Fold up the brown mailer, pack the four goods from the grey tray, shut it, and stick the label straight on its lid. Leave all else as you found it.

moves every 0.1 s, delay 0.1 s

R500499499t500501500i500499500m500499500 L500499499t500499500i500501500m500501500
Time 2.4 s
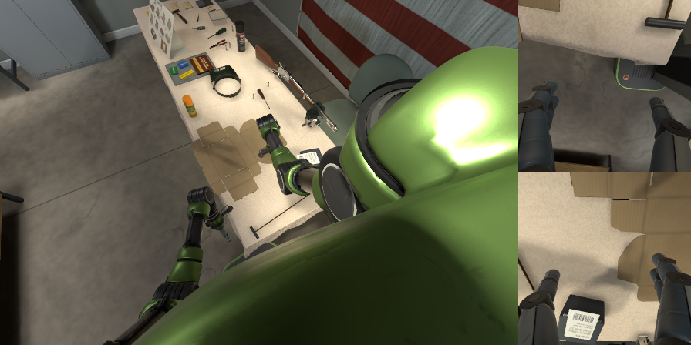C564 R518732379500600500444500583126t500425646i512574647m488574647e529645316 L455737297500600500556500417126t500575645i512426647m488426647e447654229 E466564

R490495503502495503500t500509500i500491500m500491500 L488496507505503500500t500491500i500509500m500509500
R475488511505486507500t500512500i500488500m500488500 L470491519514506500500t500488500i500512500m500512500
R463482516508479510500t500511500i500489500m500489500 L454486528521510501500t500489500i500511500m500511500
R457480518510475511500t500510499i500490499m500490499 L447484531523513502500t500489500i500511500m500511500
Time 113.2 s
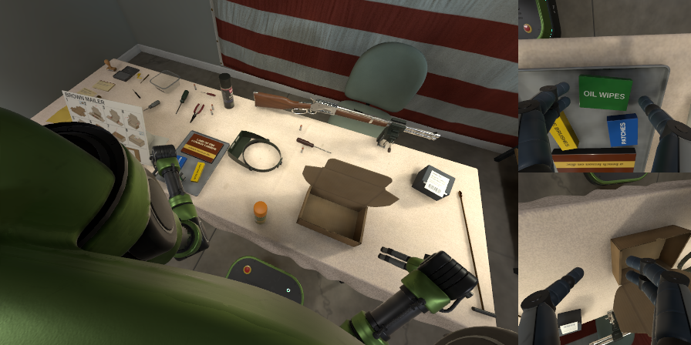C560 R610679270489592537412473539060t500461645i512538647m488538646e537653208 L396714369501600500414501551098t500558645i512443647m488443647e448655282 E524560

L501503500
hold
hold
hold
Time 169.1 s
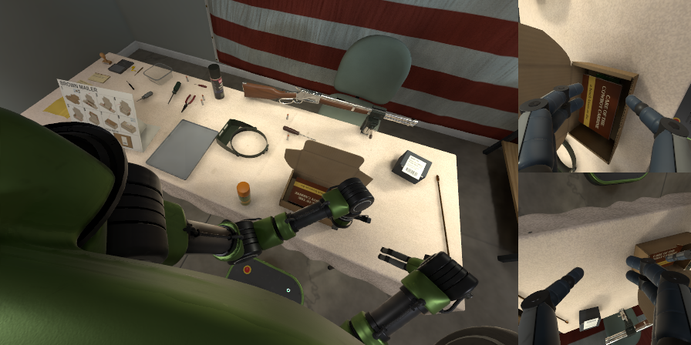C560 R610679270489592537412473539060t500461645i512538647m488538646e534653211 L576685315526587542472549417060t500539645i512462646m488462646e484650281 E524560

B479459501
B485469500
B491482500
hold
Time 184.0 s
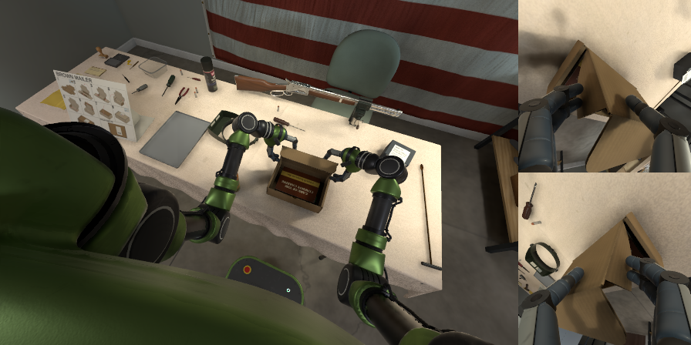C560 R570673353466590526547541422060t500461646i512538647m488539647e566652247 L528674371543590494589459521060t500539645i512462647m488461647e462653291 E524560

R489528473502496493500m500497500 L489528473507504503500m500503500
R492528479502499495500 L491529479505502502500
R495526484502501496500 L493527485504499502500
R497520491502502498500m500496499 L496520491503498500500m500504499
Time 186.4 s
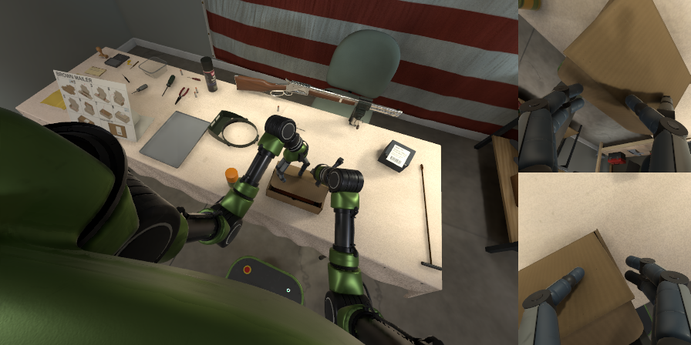C560 R567683342532592523571493429058t500462646i512538647m488537647e556655235 L533674345499596470593511534059t500539646i512462647m488463646e471652290 E524560

R502503517500489502500t500500499 L495511501499490499500
R503505535501482501500t500499500 L496505501501495497500
R501510551502475501500t500498500 L498500500502499496500
R496516559504471501500 L499499500502500496500i500501500
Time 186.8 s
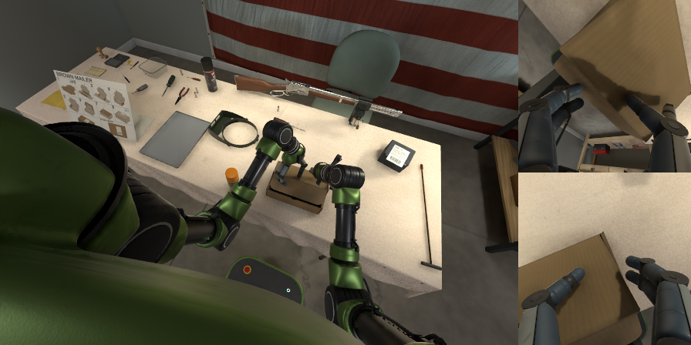C560 R568684348529592526578493438058t500463645i512538647m488538647e557654240 L533678346504594467588512546060t500539646i512462646m488463646e469653289 E524560

R489523561505469503500 L498499499
R482528560505468504500 L497500499
R478531554506470505500 L499499499501501501500
R477531546506473506500 L502499500501502502500
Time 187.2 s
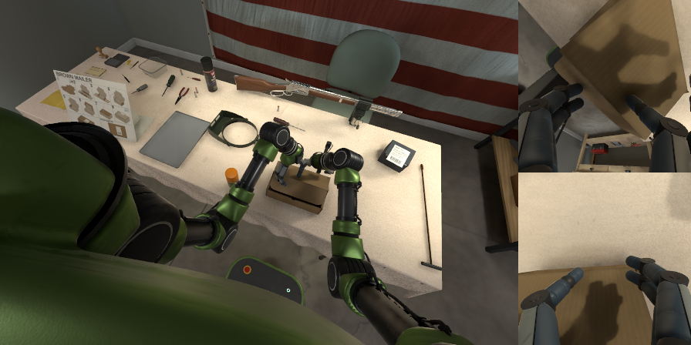C560 R564691368515591537595496469059t500461645i512538647m488538647e560649257 L532678345507595468588509546060t500539646i512462646m488463646e468653287 E524560

R482528533505477507500 L502499500500502502500
R487524520504481508500 L500499500499501501500
R494519505502485509500 L500499499
R500515494501489509500 Li500503500
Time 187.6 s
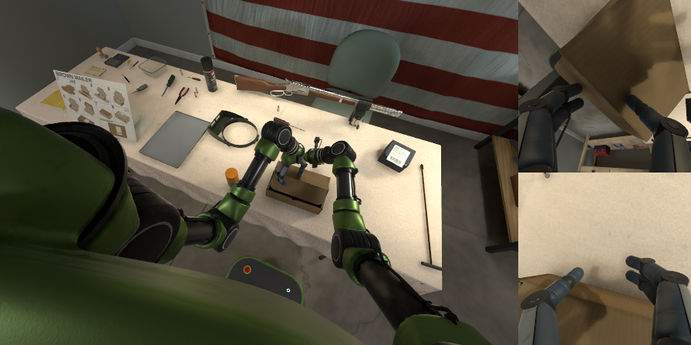C560 R558701382497590544600505498059t500461645i512538647m488538647e563641272 L532677345505595468589511545060t500539646i512461647m488463646e469653288 E524560

R503510489499493508500
R504506489499496505500
R503502493499498503500
R501500496
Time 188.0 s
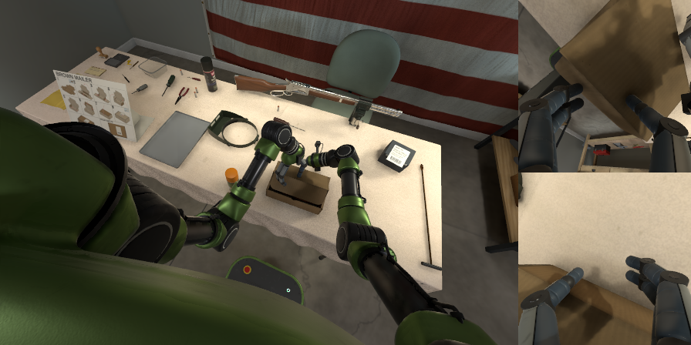C560 R558706380484589543599514508059t500461645i512538647m488538647e566639275 L532677345505595468589511545060t500539646i512462647m488463646e469653288 E524560

hold
hold
R496499494500500499500 L496504494508498489500
R493499490499500499500 L493508490515496480500
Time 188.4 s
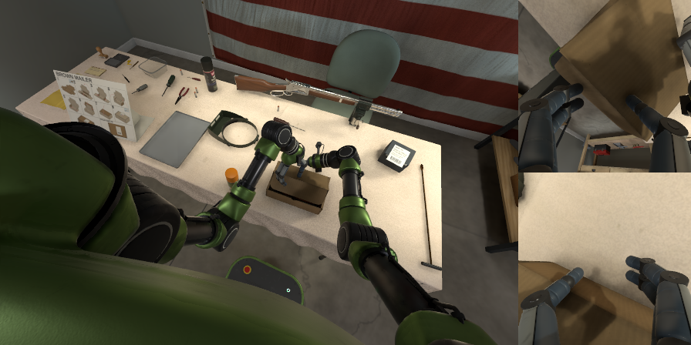C560 R558706379482589543598515509059t500461645i512538647m488538647e567639274 L532677345505595468589511545060t500539646i512462647m488463646e469653288 E524560

R493499490500501498500 L492510487520496475500i500503500
R496498494500503498500 L494510490521497477500
R498499497501503498500 L497511495522500481500
R500500499t500498500 L500512499523502485500
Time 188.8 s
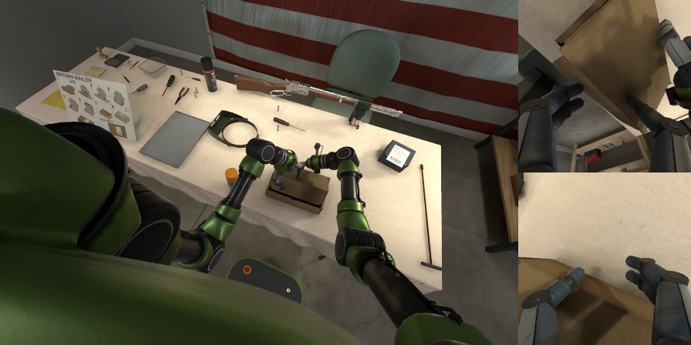C560 R557706377485589543599513508058t500463645i512538647m488538647e566641271 L531680343529595487586481547060t500539646i512462647m488463646e457656271 E524560

Rt500497500 L500512500525505489500
L498512499525506491500
L496513497523506493500
Rt500497501 L496514496520505494500
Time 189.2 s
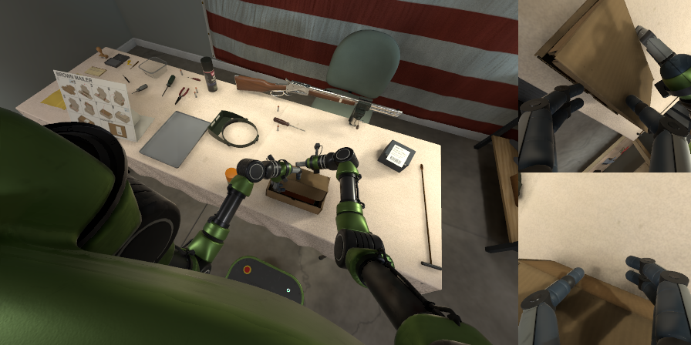C560 R557706377486589544599513506059t500462645i512538647m488538647e565642271 L531684343543590511583456534059t500539646i512463646m488463646e449656258 E524560

L496516494516504496500i500500501
L497517493513503496500
L497518493510503497500
L497517493507502497500t500498500
